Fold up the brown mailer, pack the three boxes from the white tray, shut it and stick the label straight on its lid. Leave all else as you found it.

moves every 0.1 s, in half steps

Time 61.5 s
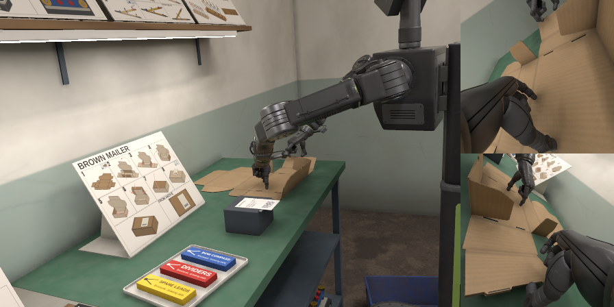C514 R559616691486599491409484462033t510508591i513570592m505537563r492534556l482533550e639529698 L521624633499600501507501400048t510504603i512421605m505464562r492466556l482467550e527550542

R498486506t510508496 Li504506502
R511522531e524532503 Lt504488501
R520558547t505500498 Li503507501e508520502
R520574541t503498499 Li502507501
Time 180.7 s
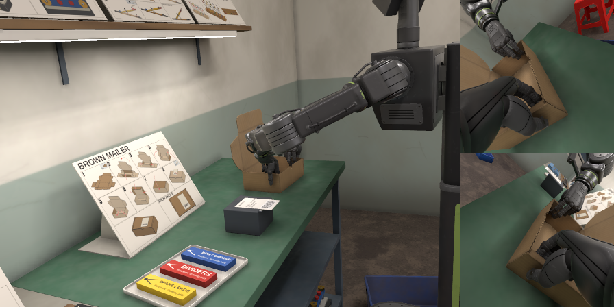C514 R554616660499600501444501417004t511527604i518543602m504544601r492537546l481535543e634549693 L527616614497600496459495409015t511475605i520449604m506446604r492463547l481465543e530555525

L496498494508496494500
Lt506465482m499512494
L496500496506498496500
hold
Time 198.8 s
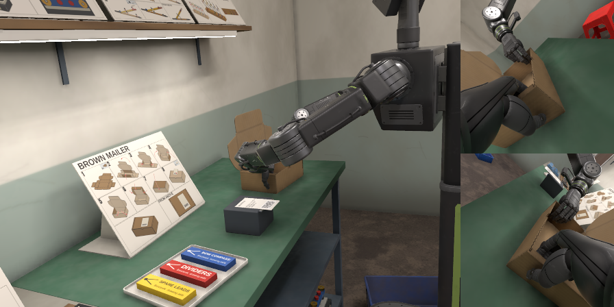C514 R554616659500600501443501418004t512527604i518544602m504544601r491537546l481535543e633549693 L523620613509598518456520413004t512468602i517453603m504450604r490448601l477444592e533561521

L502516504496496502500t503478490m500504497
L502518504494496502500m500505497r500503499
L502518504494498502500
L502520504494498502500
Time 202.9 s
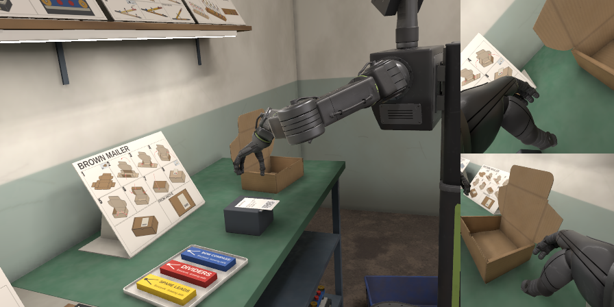C514 R566595679474588460403477513046t512510604i520568605m505569605r492534556l482533550e671539699 L507596581500600502588501452065t512500604i518422605m503422605r490421602l477421590e538542494

L482494461496446498500
L487496471498460500500
L495498482498476500500
hold
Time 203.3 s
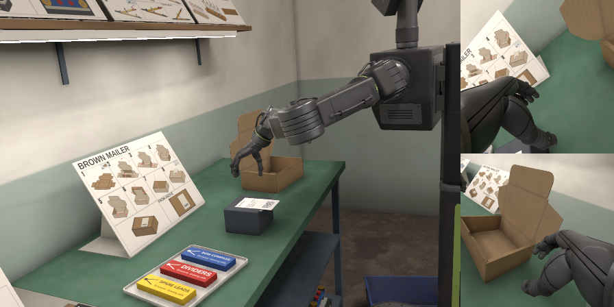C514 R566595679474588460403477513046t512510604i520568605m505569605r492534556l482533550e670539699 L505596577500600501596500472065t512500604i518422605m503422605r490421602l477421590e537542495

hold
hold
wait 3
R504498498 L502498498
R506498498
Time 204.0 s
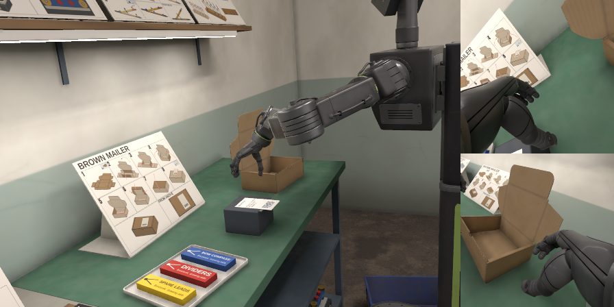C514 R566595679474588460403477512046t512510604i520568605m505569605r492534556l482533550e670539699 L505596577500600500596500474065t512500604i518422605m503422605r490421602l477421590e537542495

hold
hold
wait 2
Lt500501500i500498500r500501500
Lt500505500i501495500m501497500r500514498l500506502
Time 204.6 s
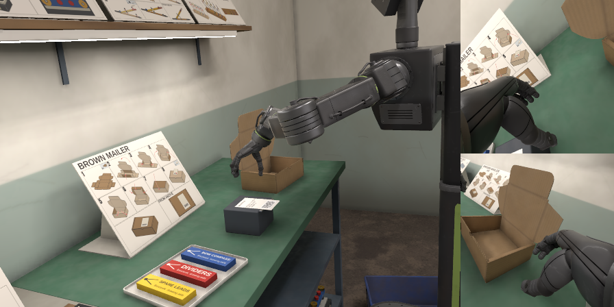C514 R567595679474588460403477512046t512510604i520568605m505569605r492534556l482533550e671539699 L505596577500600500596500474066t512500604i518421605m503422605r490422602l477421590e537542495

Lt500508500i501494500m501492501r501537483l503527500
Lt500509499i502494499m502490500r501541466l506546483
Li501494499m501492500r501529458l505540463
Lr501511472l502519461
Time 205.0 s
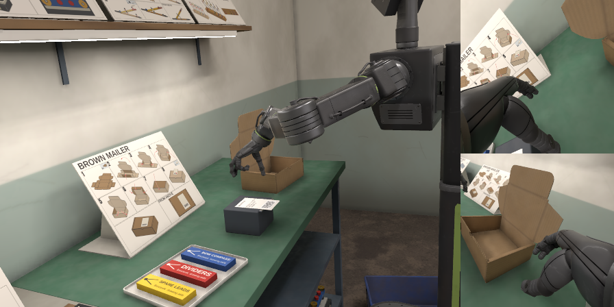C514 R567595679474588460403477512046t512510604i520568605m505569605r492534556l482533550e671539699 L505596577500600500596500474081t512509603i520412605m505412605r491466564l483469566e537542495

Lt500502500r501502489l500502476
Lr500500498l500499493
Lr500500498l501500498
B500501498
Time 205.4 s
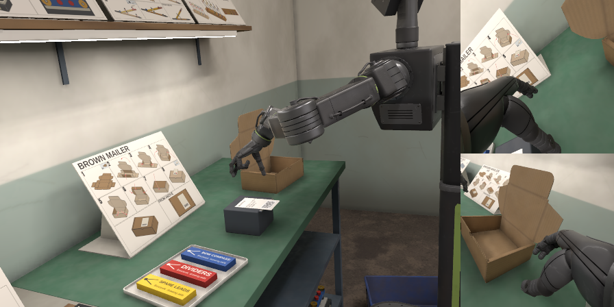C514 R567595679474588460403477513046t512510604i520568605m505569605r492534556l482533550e671539699 L505596577500600500596500474081t512511603i520411604m505411605r491466558l482468552e537542495

B500507486
Lr500500498l500500499 B500515469
B501522456
B501523454
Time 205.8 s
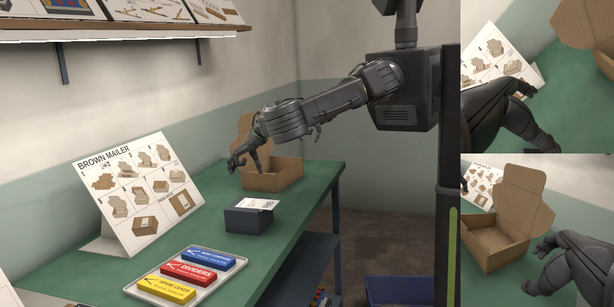C514 R574595680470588463405477522046t512510604i520568605m505569605r492534556l482533550e678539692 L502595585500600500593500464081t512511603i520411604m505411605r492467556l482468551e528542499

R498498496 Ll500499500 B501518463
B500509480
hold
hold
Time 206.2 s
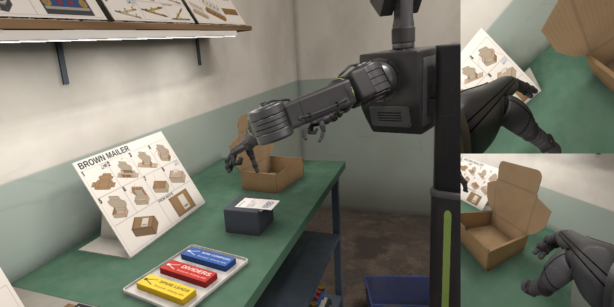C514 R577595681468588464406477527046t512510604i520568605m505569605r492534556l482533550e684539685 L501596589500600500591500459081t512511603i520411604m505411605r492467556l482467550e521542503

hold
L500500496
hold
hold
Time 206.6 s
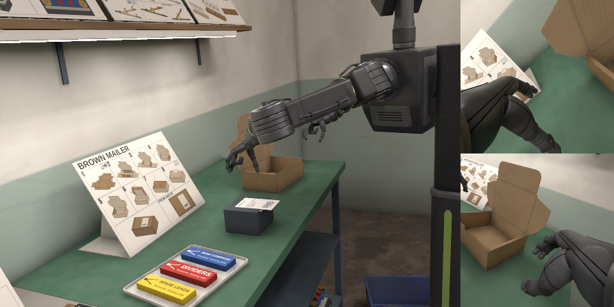C514 R578595681468588464406477527046t512510604i520568605m505569605r492534556l482533550e684539685 L501596589500600500591500459081t512511603i520411604m505411605r492467556l482467551e521542503

hold
hold
L493498486500494500500t500496501i500504501m500504500
L480496467500484500500t500490501i500510501m500510500
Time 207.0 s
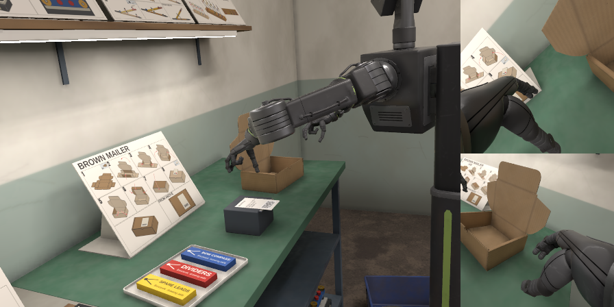C514 R578595681468588464406477527046t512510604i520568605m505569605r492534556l482533550e684539685 L501596588500600500592500461081t512509604i519413605m505413605r492467556l482467551e521542503

L457494436500470500500t500488501i500512501m500512500
L438492409500456500500t500494500i500510500m500510500
L423492388500446500500t500495500i500504500
L414490374500438500500t500496500i501500500m500502500r500500499l500500499
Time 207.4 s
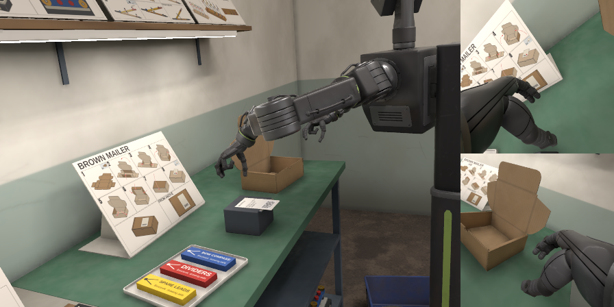C514 R578595681468588464406477527046t512510604i520568605m505569605r492534556l482533550e684539685 L490595574500600500599500484062t512499604i519425606m505424605r492467556l482467551e524539496

L408490367500436500500t501487500i500504500m500505499r500500498l500500498
L410490364500434500500t500497500i500501500m500501500r500500499l500500499
L419494362498434502500t500501500
L431500359498434502500r500500501l500500501
